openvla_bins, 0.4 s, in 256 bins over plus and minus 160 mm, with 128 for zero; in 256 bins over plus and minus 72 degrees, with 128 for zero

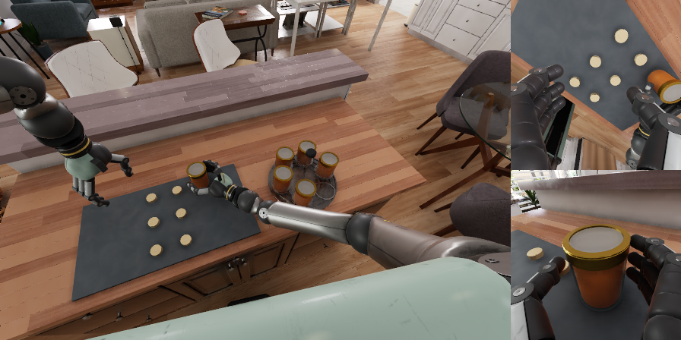R -214 21 805, -83 -36 43, 55 -67 50, 78, tips 0 -49 145, 23 48 146, 0 48 147, -23 47 146. L -392 41 584, 0 60 80, 49 -70 52, 78, tips 0 49 145, 23 -47 147, 0 -47 147, -23 -47 147. Base. Camera 739, 0 -59 -80

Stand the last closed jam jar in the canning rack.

128 128 128 128 128 128 148 128 132 128 128 124 128 128 125 128 128 124 128 128 128 128 128 128 128 159 128 128 128 128 128 128 128 128 128 128 128 128 128 128 128
